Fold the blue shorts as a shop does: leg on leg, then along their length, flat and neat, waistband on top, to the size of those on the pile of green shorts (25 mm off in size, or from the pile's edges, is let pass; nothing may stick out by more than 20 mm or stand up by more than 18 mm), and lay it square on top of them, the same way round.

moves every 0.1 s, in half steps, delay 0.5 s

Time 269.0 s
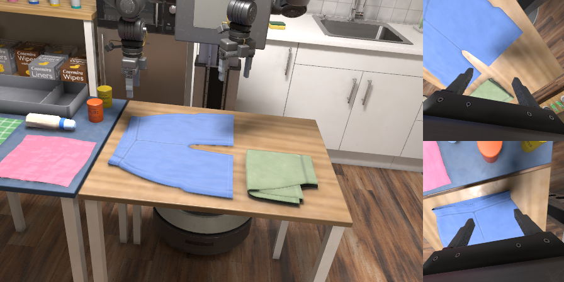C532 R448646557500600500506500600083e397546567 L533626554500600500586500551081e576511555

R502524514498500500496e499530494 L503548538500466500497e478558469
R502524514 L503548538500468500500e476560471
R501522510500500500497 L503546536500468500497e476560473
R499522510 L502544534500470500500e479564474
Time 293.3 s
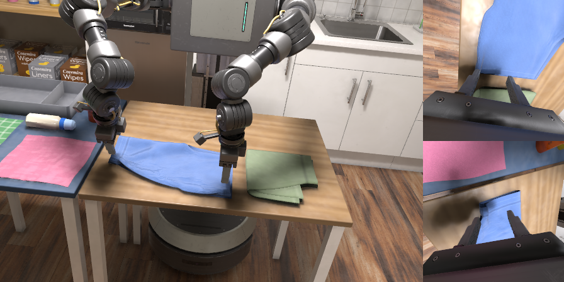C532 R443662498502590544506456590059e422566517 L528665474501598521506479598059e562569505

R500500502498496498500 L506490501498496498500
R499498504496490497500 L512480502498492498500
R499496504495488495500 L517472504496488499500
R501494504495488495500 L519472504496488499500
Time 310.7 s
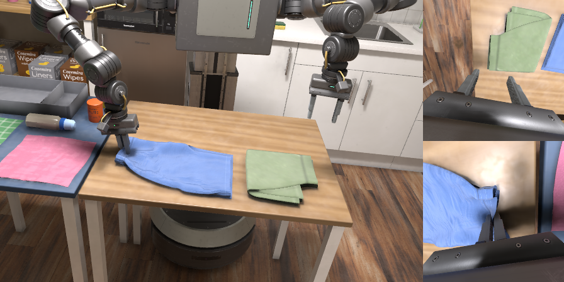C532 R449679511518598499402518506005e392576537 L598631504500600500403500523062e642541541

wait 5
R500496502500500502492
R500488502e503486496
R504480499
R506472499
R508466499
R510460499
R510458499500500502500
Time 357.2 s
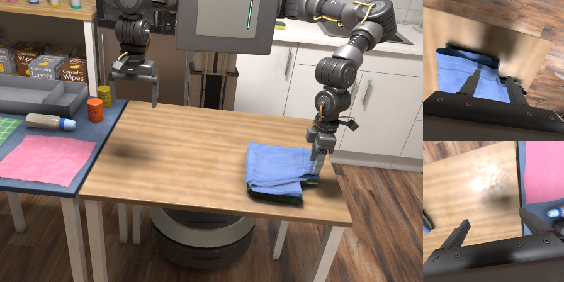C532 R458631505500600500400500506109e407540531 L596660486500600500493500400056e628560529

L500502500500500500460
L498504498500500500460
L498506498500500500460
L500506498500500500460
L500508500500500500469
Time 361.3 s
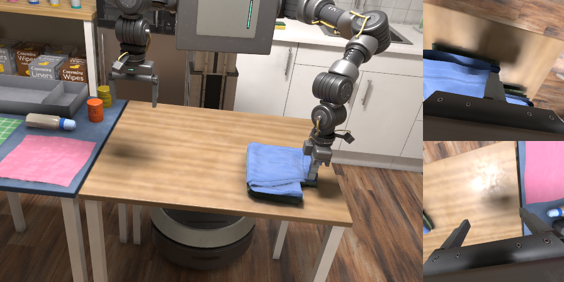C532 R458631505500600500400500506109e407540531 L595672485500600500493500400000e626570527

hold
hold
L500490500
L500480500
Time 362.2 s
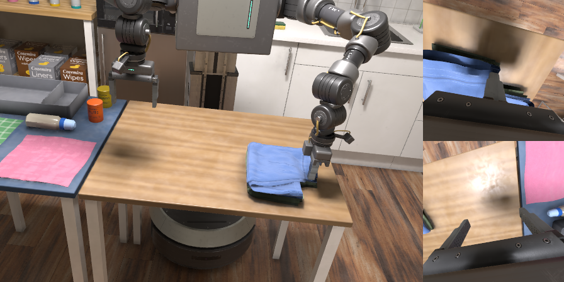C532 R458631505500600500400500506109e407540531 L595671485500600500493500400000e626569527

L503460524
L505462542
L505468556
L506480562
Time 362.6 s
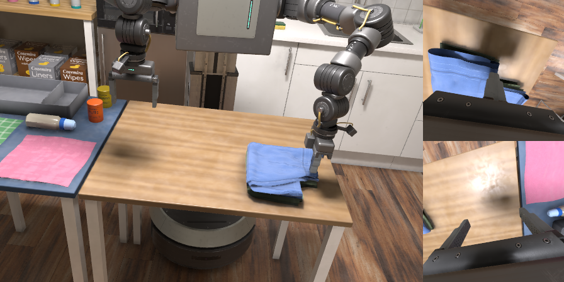C532 R458631505500600500400500506109e407540531 L595664486500600500493500400000e627563528

L506492562
L507498558
L507500556e527490519
L504502550e518492514
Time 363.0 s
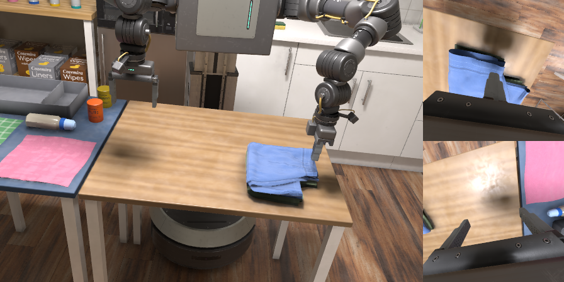C532 R458631505500600500400500506109e407540531 L596657493500600500493500400000e634558532

L504502544e520498514
L503504538
L504506530
L503510526
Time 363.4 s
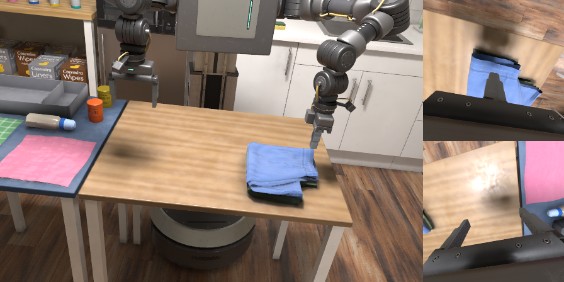C532 R458631505500600500400500506109e406540531 L598655506500600500493500400000e641556537

L503510522
hold
hold
hold
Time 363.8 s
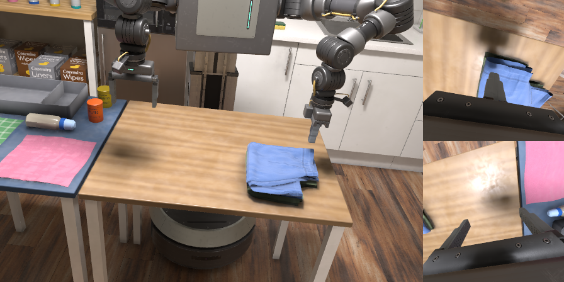C532 R458631505500600500400500506109e407540531 L598656514500600500493500400000e645556539

L498510500
L498520498
L500526498
L500526500
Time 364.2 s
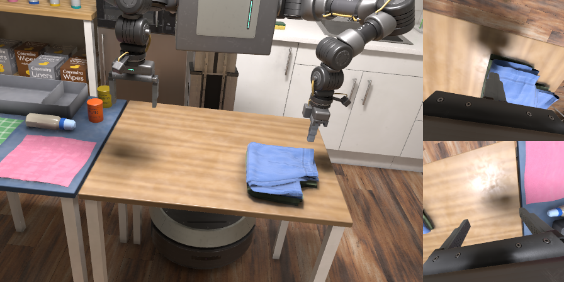C532 R458631505500600500400500506109e407540531 L599658517500600500493500400000e646557540

L500524502
L500522502
L500522502
L500522502
L500520502
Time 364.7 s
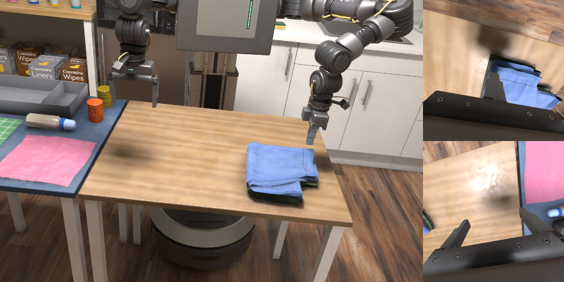C532 R458631505500600500400500506109e407540531 L598662516500600500493500400000e645561539

L500520502
L500518502
L501516504
L501514504
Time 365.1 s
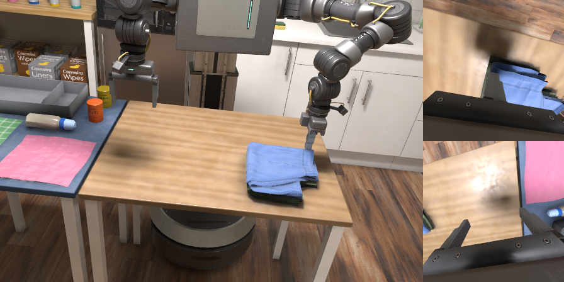C532 R458631505500600500400500506109e407540531 L598667517500600500493500400000e645564538

L500512502
L500510500
L500508500
L500506500
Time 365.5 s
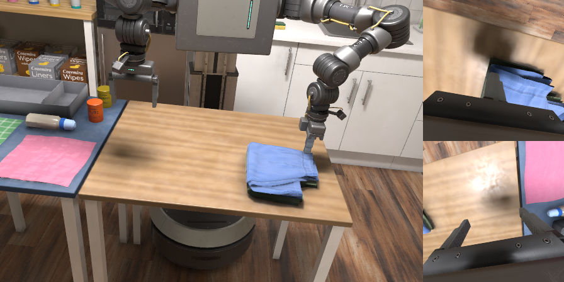C532 R458631505500600500400500506109e407540531 L598671517500600500493500400000e645567538

hold
hold
hold
L500494500
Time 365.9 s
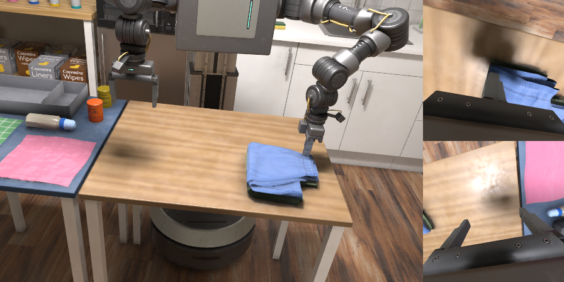C532 R458631505500600500400500506109e407540531 L598673518500600500493500400000e645569538

L500484500e496482499
L500476500
L498470500
L498464502
L498462500
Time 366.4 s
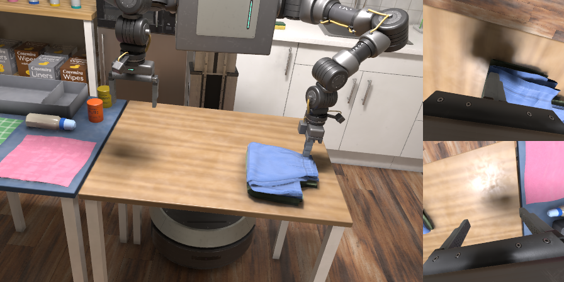C532 R458631505500600500400500506109e407540531 L598673517500600500493500400000e645569538

L492458499
L482456502
L474462503
L468472502
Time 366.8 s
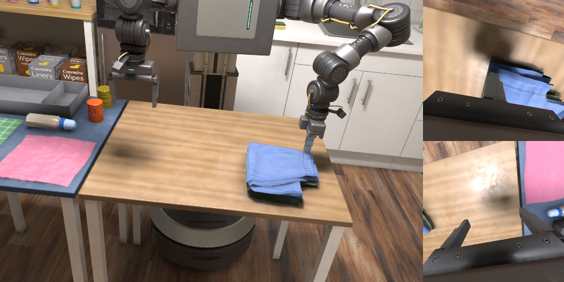C532 R458631505500600500400500506109e407540531 L598667518500600500493500400000e645564538

L468482500
L472488500
L476494501
L480496501
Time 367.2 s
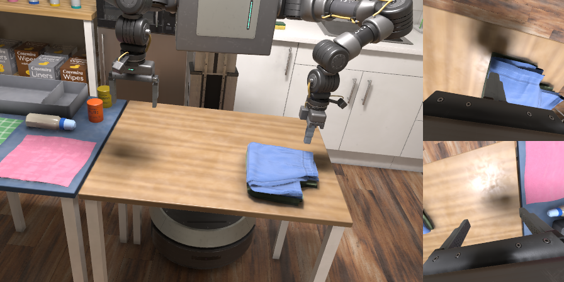C532 R458631505500600500400500506109e407540531 L595658518500600500493500400000e644558538

L488498502
hold
hold
hold
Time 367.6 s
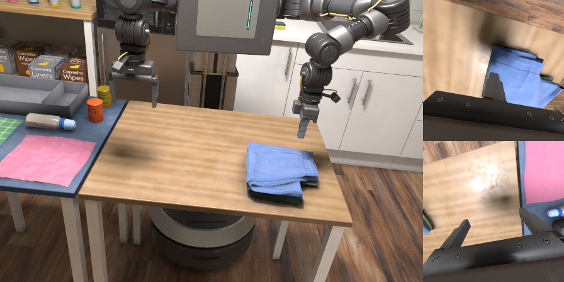C532 R458631505500600500400500506109e407540531 L589655518500600500493500400000e639556535

L486500502
L472500502
L462500501e463494480
L462500501
L458500501
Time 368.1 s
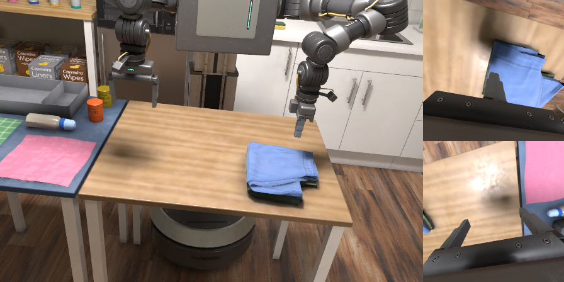C532 R458631505500600500400500506109e407540531 L587655518500600500493500400000e638556535

L454500504
L450498502
L446500501
L442502501
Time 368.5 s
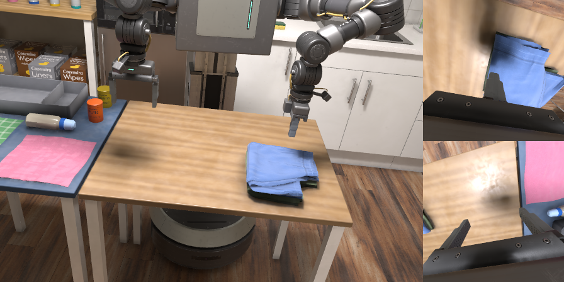C532 R458631505500600500400500506109e407540531 L581655518500600500493500400000e632555531

L442502501
L440506502
L440514504
L450520502e450510486
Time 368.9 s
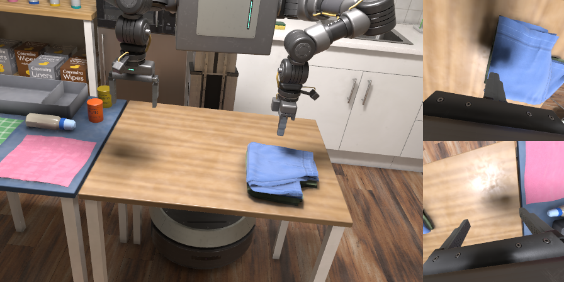C532 R458631505500600500400500506109e407540531 L570655519500600500493500400000e623556527

L466522500e463514491
L482528500e475520493
L490532501e487526496
L496532501
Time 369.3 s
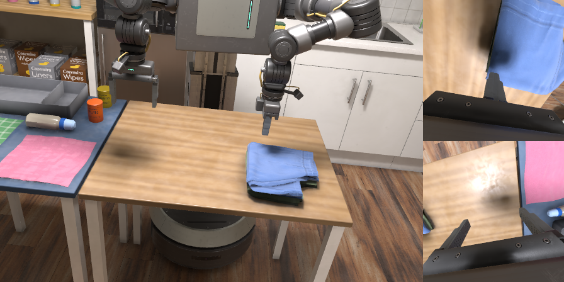C532 R458631505500600500400500506109e407540531 L558657519500600500493500400000e611559523

L498530502
L498522500
L500520500
L500518500
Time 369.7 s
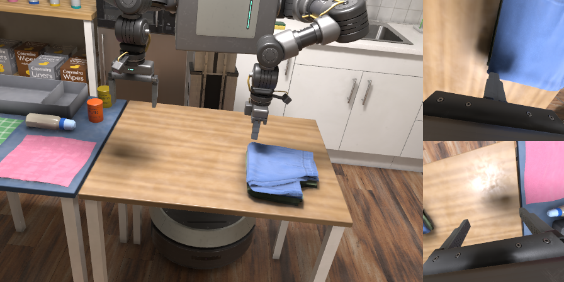C532 R458631505500600500400500506109e407540531 L553662519500600500494500400000e605562522

L500516500
L500514500
L500512500
L500510500
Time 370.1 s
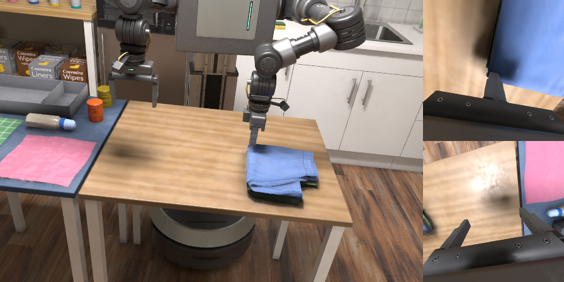C532 R458631505500600500400500506109e406541531 L552668519500600500493500400000e604567521

L500508500
hold
hold
hold
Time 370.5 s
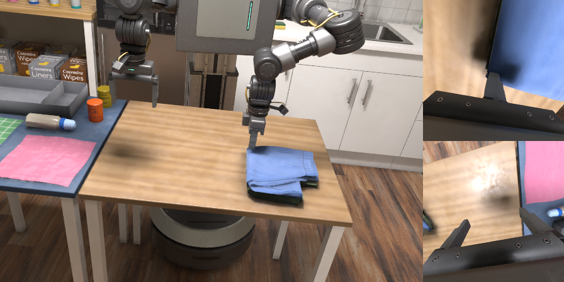C532 R458631505500600500400500506109e406541531 L552671519500600500493500400000e604569521

L500490500
L502478500
L502468500
L502464500
L504460498
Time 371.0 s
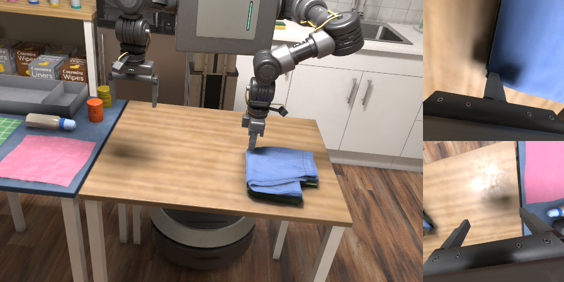C532 R458631505500600500400500506109e406541531 L552672519500600500493500400000e604570521

L507458491
L517456476
L529462460
L536472451
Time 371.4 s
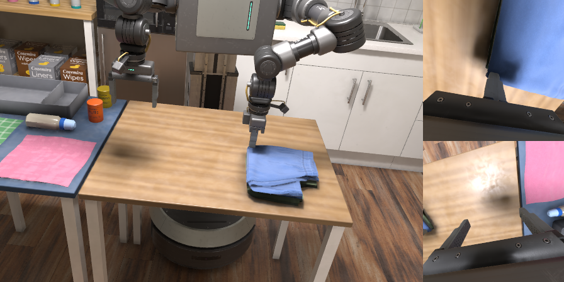C532 R458631505500600500400500506109e406541531 L552667519500600500493500400000e605566521

L538484451
L536490453e521486507
L533494458e515486506
L530496464e513494504
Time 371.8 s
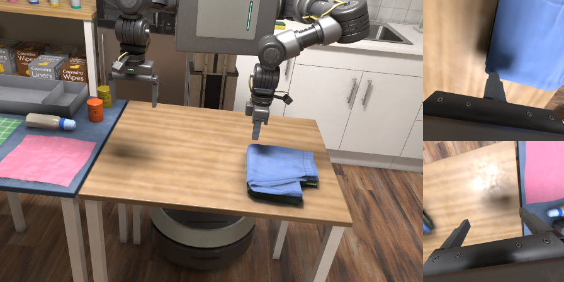C532 R457631505500600500400500506109e406541531 L555658516500600500493500400000e609559523

L526498468
L523500475
L519500477
L510500487
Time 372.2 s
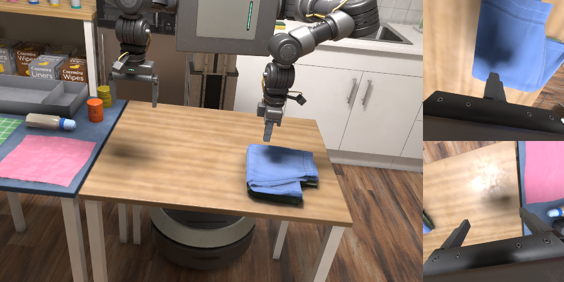C532 R458631505500600500400500506109e406541531 L562655505500600500493500400000e614556524

hold
hold
hold
hold
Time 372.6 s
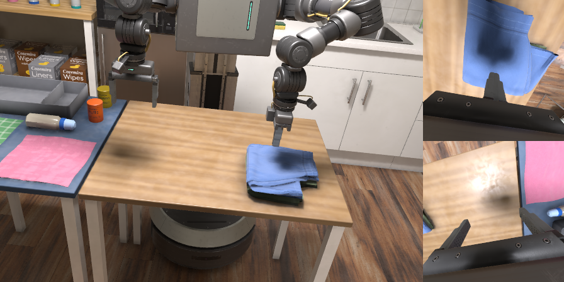C532 R458631505500600500400500506109e406541531 L568654499500600500493500400000e616556525

L506500485
L512500470
L513502462
L515502460
L517504456
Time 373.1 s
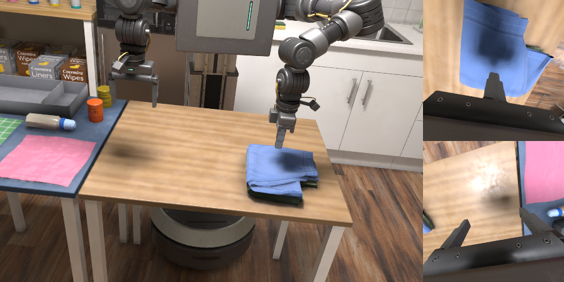C532 R458631505500600500400500506109e406541531 L568654498500600500493500400000e616557525

L516506454
L518508449
L519508445
L517510445
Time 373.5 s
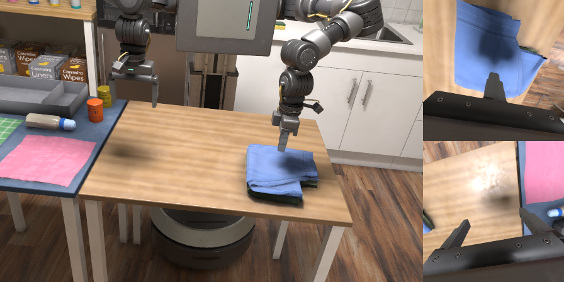C532 R458631505500600500400500506109e406541531 L571655492500600500493500400000e614557524

L516514448
L514520450
L512524452
L509528459
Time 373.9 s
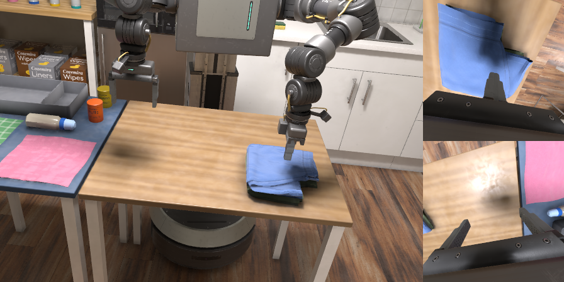C532 R458631505500600500400500506109e406541531 L574656482499600501493501400000e610560523

L506528467498500498500
L503528477
L500524486
L499522490
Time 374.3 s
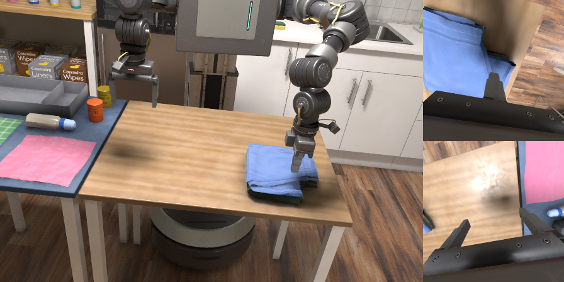C532 R458631505500600500400500506109e406541531 L578659471499600501493501400000e602566521

L501520492
L501520494
L499518496e488526502
L499514496e486526502
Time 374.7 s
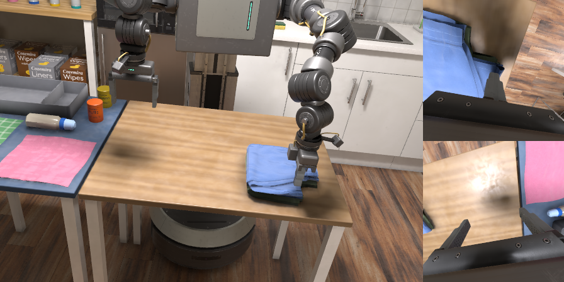C532 R458631505500600500400500506109e407541531 L579665464500600500493500400000e595572520

L500514498e488522502
L500510498
L500510500
L500508498
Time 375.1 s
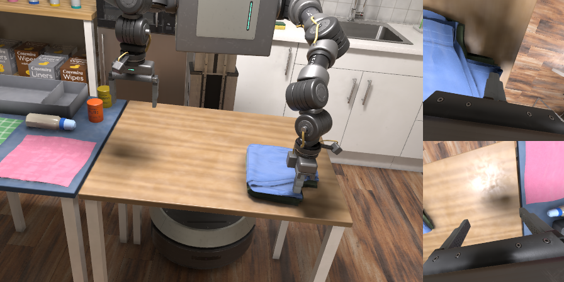C532 R458631505500600500400500506109e406541531 L579670463500600500493500400000e592577520

L500508500
L500506500
hold
hold
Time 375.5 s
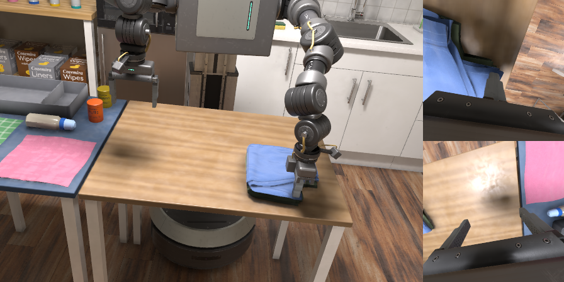C532 R458631505500600500400500506109e406541531 L578672462500600500493500400000e590580520

hold
L500496500
L500488500
L502480500
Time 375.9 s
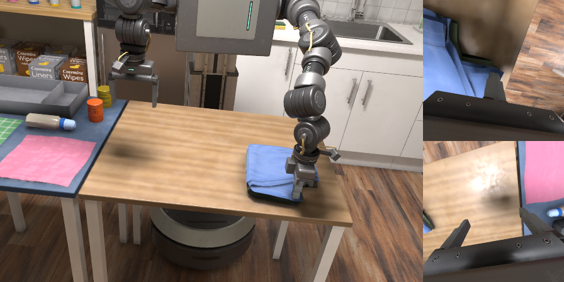C532 R458631505500600500400500506109e406541531 L578673462500600500493500400000e589581520

L502474500
L500468500
L500466502
L502462502
L506464503
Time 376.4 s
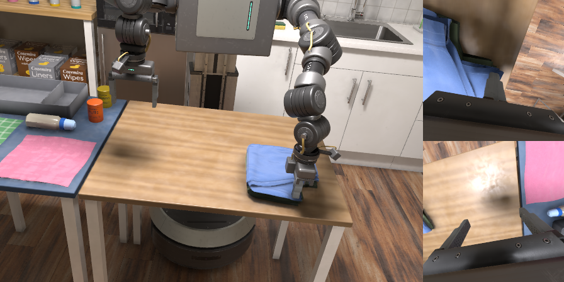C532 R458631505500600500400500506109e406541531 L578672462500600500493500400000e590579520

L511468505
L511474507
L509480505
L508486503
